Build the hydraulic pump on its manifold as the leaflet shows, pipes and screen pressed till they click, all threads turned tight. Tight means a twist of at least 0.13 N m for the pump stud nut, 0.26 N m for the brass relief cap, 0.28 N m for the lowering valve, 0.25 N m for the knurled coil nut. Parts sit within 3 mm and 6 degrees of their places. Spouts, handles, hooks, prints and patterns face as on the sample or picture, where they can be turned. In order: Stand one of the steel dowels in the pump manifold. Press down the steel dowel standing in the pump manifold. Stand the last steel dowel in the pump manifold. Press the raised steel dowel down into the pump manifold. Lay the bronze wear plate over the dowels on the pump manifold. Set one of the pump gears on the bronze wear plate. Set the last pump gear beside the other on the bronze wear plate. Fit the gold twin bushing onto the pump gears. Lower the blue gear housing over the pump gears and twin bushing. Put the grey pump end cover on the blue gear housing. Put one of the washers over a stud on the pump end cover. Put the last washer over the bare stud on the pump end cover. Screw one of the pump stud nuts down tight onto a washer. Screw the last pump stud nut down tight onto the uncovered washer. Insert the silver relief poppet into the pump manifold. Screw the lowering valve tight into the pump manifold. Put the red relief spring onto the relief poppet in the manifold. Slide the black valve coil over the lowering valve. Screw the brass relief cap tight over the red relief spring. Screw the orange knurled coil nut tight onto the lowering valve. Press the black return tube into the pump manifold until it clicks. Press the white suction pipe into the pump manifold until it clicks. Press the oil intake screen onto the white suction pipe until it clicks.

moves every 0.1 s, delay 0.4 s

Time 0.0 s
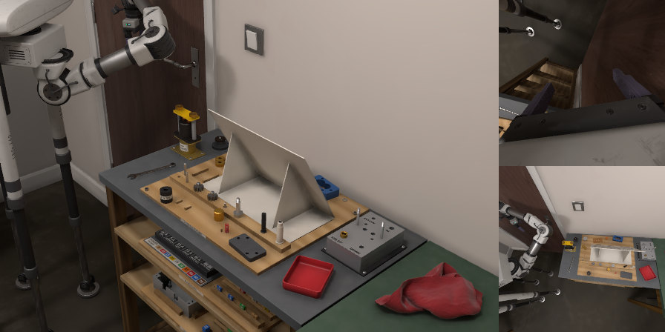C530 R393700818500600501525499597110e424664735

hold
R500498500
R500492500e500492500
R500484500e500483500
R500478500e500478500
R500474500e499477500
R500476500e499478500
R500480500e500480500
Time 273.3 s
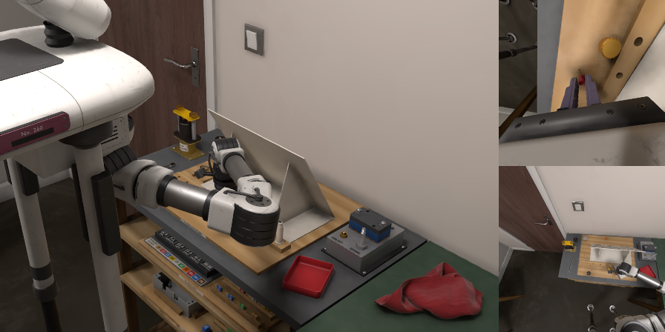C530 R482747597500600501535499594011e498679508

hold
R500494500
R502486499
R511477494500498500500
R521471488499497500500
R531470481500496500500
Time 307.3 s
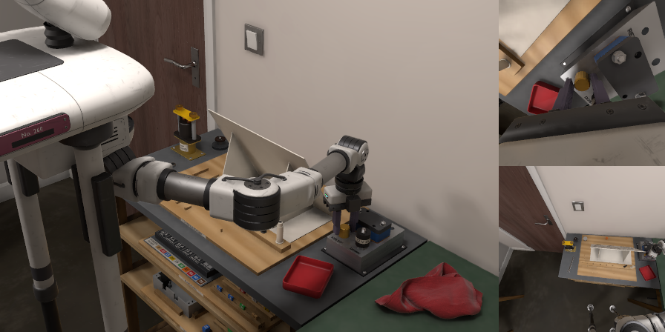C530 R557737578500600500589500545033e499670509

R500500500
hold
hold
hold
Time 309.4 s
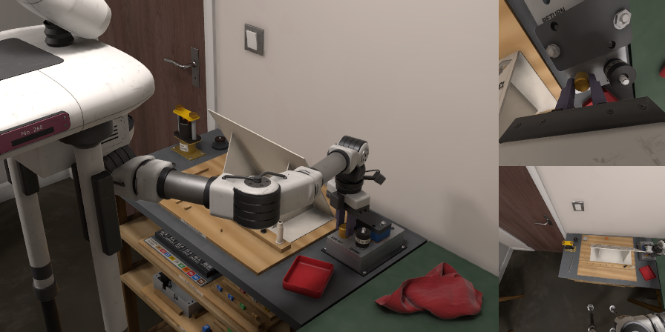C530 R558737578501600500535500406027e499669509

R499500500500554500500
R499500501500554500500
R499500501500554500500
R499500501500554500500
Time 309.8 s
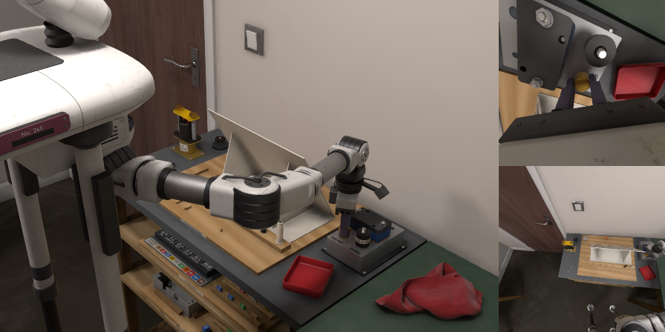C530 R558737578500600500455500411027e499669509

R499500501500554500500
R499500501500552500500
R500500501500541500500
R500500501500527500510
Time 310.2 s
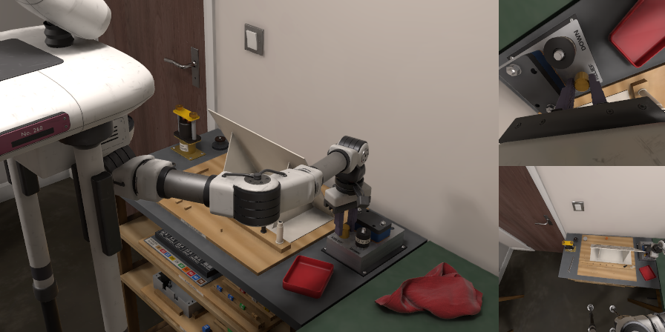C530 R557737578500600500404500472027e499667509

R500500501500513500507
hold
hold
R500500501500497500500
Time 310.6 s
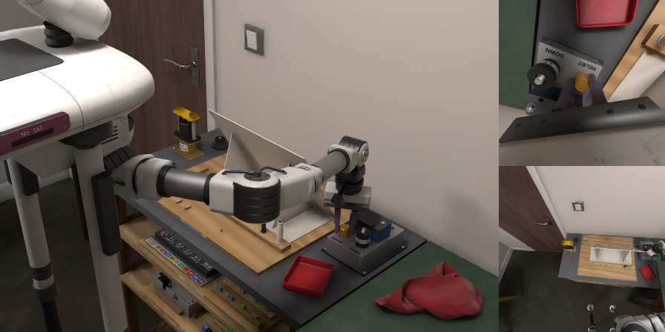C530 R557737578500600500405500532027e499666510

R500500500500490500500
R500500500500480500500e499505498
R500500500500465500500
R500500500500453500500
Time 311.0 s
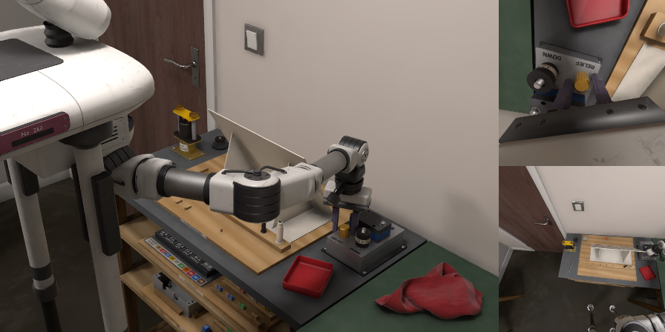C530 R557737578500600500406500534037e499666510

R500500500500448500500
R500500500500446500500
R500500500500446500500
R500500500501446500500
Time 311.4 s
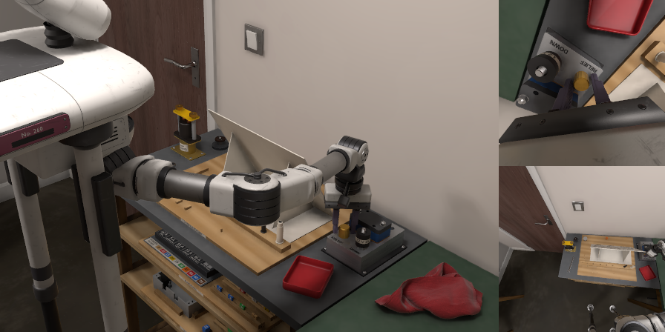C530 R557737578500600500401500486034e499668509

R500500500501446500500
R500500500500446500500
R500500500500446500500
R500500500500446500500
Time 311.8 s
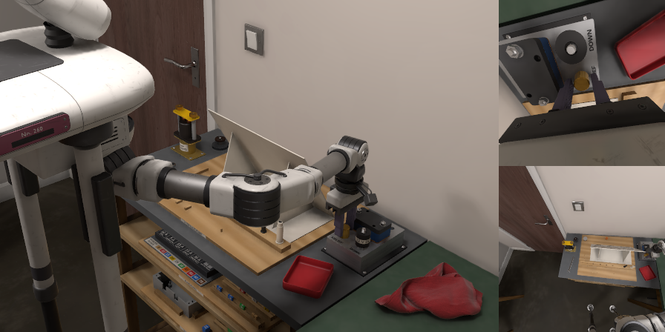C530 R557737578500600500442500418034e499668509

R500500500500446500500
R500500500500446500500
R500500500500446500500
R500500500500446500500
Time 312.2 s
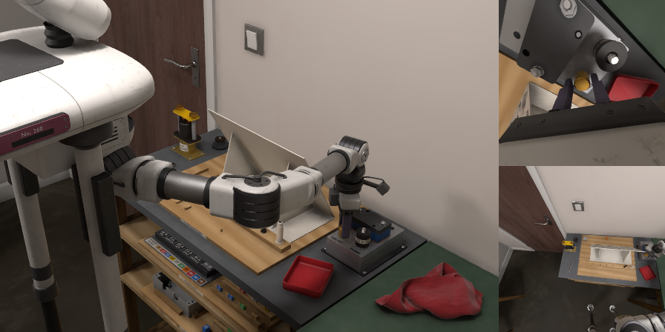C530 R557737578500600500520500402034e499669509

R500500500501446500500
R500500500501446500500
R500500499500446500500
R500500500500446499500
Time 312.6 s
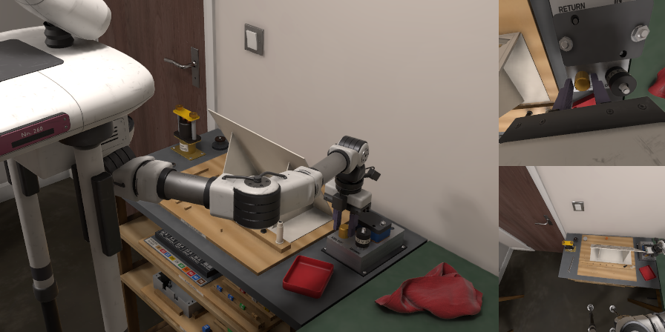C530 R557737578500600500585500448034e499669509

R500500500500446500500
R500500500500448500500
R501500500500459500500
R500500500500473500466
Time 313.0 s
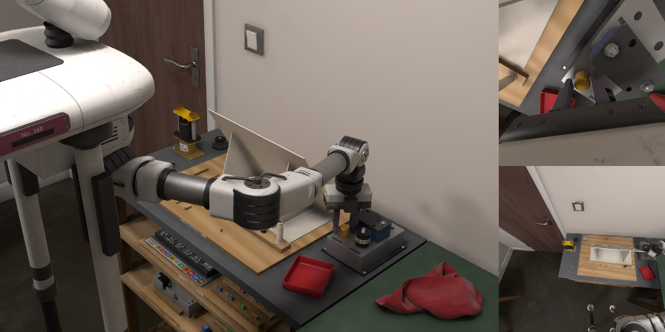C530 R557737578500600500596500526034e499670509

R500500500500486500500
hold
hold
hold
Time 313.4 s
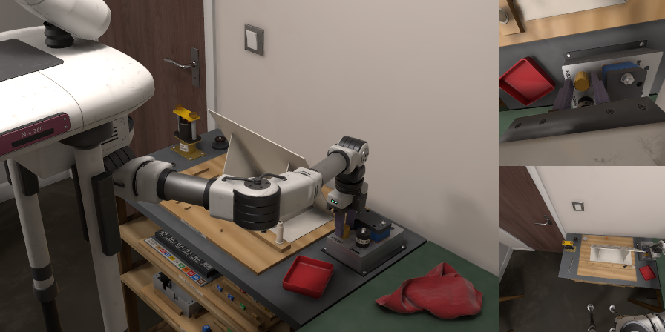C530 R557737578500600500564500577034e499670509

hold
R500500500500509500500e501504501
R500500500500520500500
R500500500500535500500
R500500500500548500500
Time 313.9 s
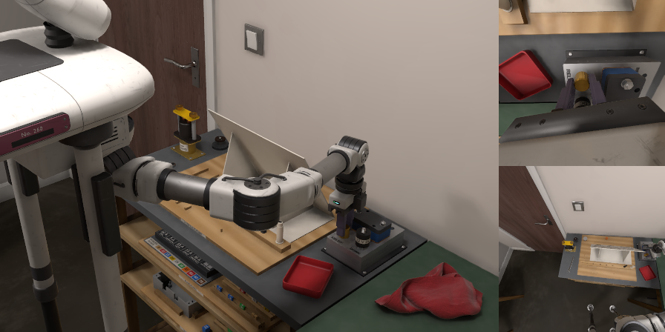C530 R557737578500600500560500580026e499670509

R500500500500553500500
R500500500500554500500
R500500500500554500500
R500500500500554500500
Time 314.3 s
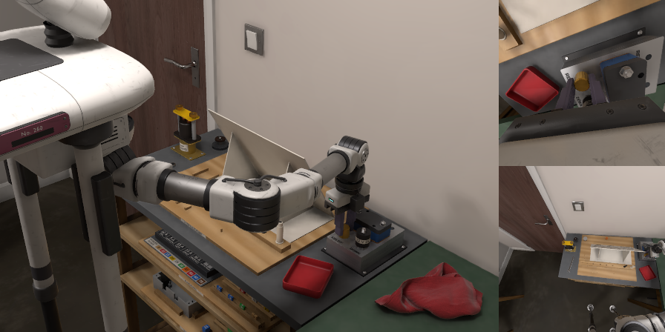C530 R557737578500600500591500541026e499671509

R500500500500555500500
R500500500500555500500e500501500
R499500500500554500500
R499500500500554500500
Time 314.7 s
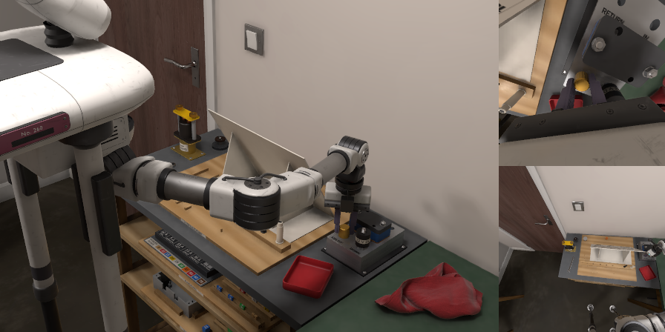C530 R557737578500600500592500462026e499670509

R499500500500554501500
R499500500500554501500
R499500500500554500500
R499500500500554500500e501501501
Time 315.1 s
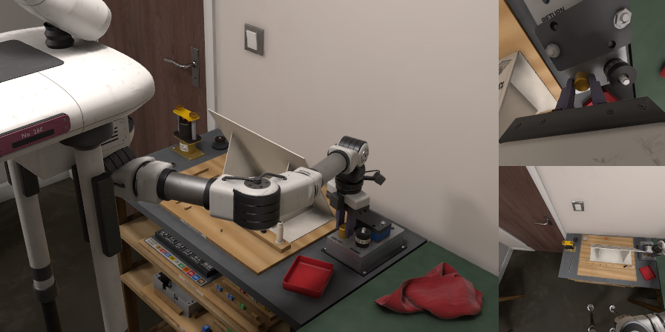C530 R558737578500600500535500406026e499669509

R499500500500555501500
R499500500500555500500
R499501501500554500500
R499501501500554501500
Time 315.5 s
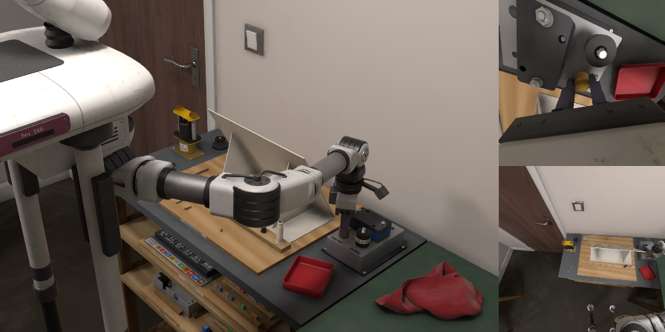C530 R558737578500600500455500411026e499669509

R499501501500554501500
R499501501500552500500
R500501501500541500500e500502500
R500500501500527500510
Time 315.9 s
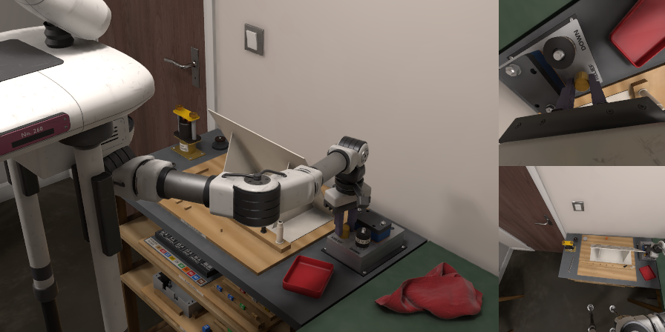C530 R557737578500600500404500472026e499668509

R500500501500513500507
hold
R500500500
R500500499500498500500
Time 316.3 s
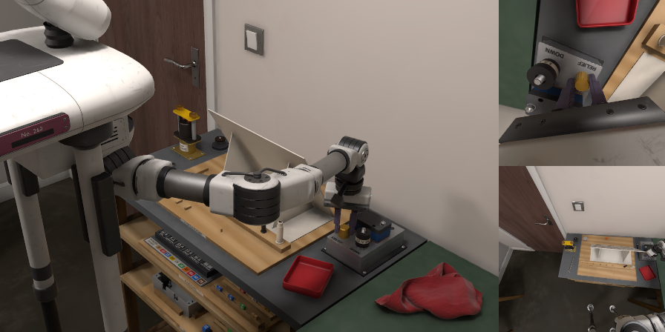C530 R557737578500600500405500532026e499667509

R500500499500490500500
R500500500500480500500
R500500500500466500500
R500500500500453500500
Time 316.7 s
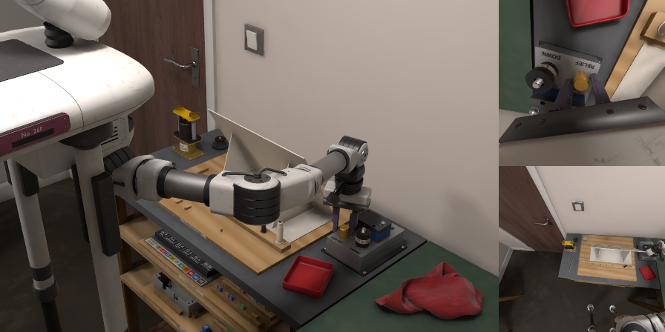C530 R557737578500600500406500535033e499667510

R500500500500447500500
R500500500500446500500
R500500500500446500500
R500500500500446500500
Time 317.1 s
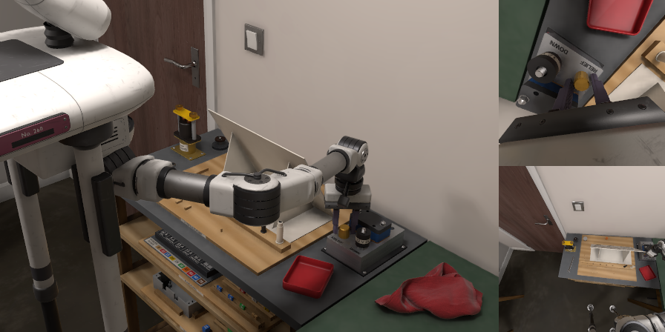C530 R557737578500600500401500486033e499668509

R500500500500446500500
R500500500500446500500
R500500500500446500500
R500500500500446500500
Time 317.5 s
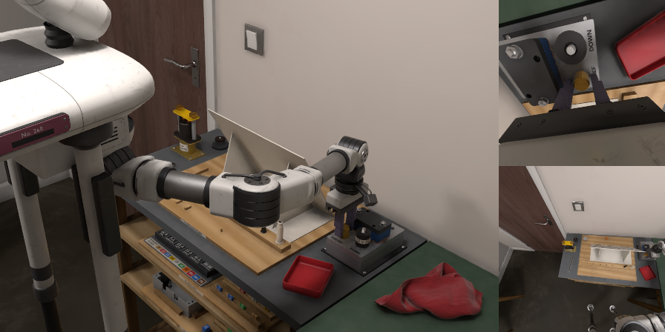C530 R557737578500600500442500418033e499668509

R500500500500446500500
R500500500500446500500
R500500500500446500500
R500500500500446500500
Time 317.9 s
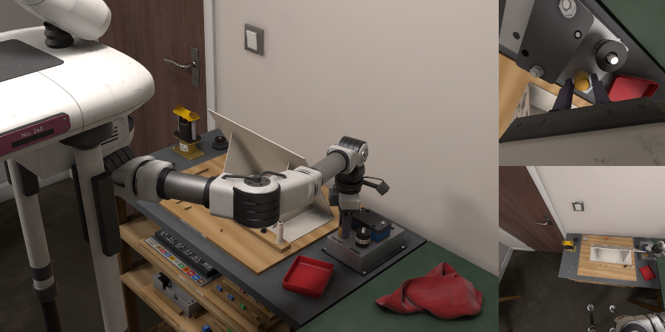C530 R557737578500600500520500402033e499669509

R501500500500446500500
R501500500500446500500
R500500500500446500500e501505501
R500500500500446500500
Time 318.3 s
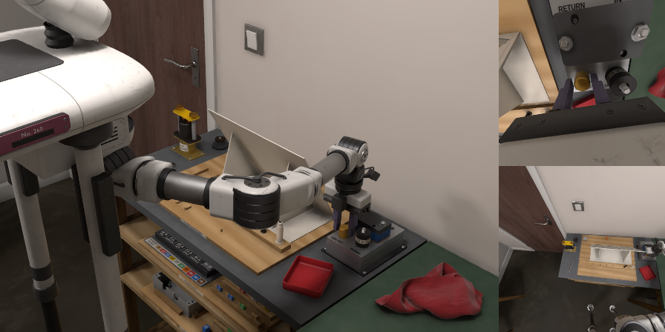C530 R557737578500600500585500448033e499669509

R500500500500446500500
R500500500500448500500
R499500500500459500500
R500500500500473500467
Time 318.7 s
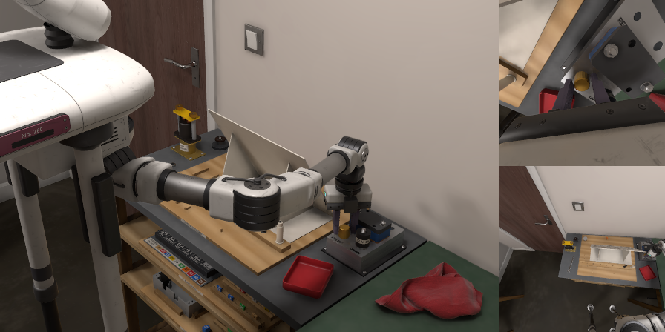C530 R557737578500600500596500526033e499671509

R500500500500486500500
hold
hold
hold
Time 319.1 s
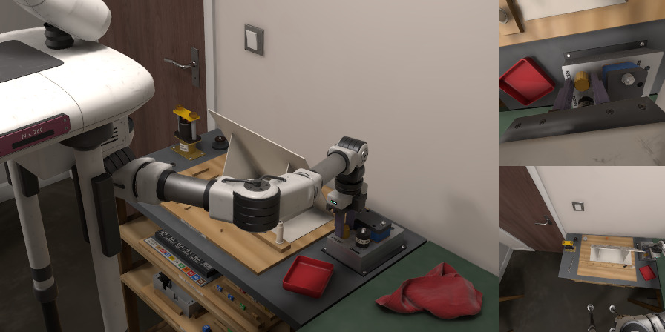C530 R557737578500600500564500577033e498671509

hold
hold
hold
R500500500
hold
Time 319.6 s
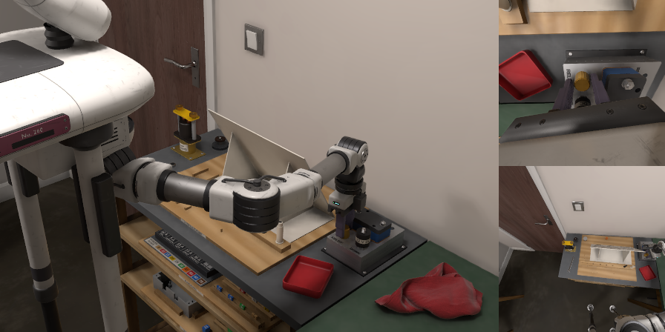C530 R557737578500600500560500580033e498671509

hold
R500500500500510500500
R500500500500523501500
R500500500500537501500
R500500500500549500500
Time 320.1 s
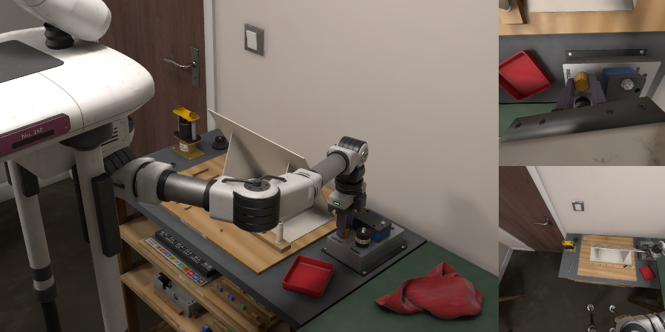C530 R557737578500600500561500580027e499671509

R500500500500554500500
R500500500500555500500e501502501
R500500500500555500500
R500500500500555500500
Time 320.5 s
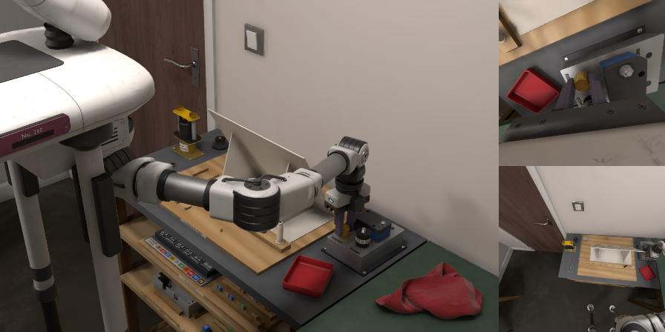C530 R557737578500600500592500538027e499670509

R500500500500555500500
R500500500500555501500
R499500500500556501500
R499500500500556500500
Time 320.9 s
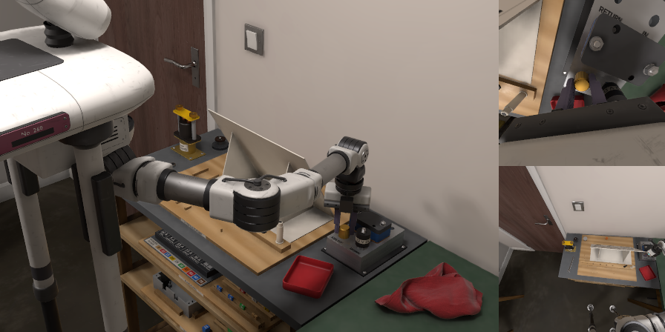C530 R557737578500600500591500458027e499670509

R499500500500555500500
R499500500500555500500e500501500
R499500500500555500500
R499500500500555500500
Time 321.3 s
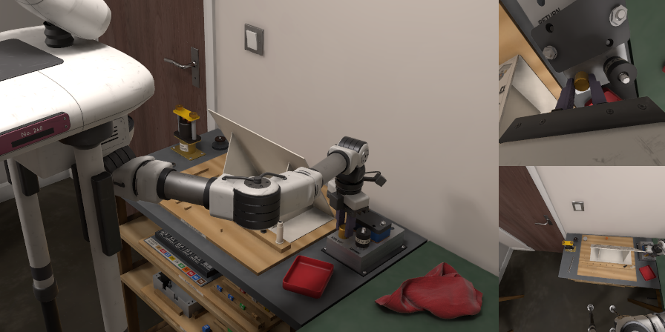C530 R557738578500600500529500404027e499669509

R499500500500555500500
R499500500500553500500
R499500501500543500500
R499500501500531500500
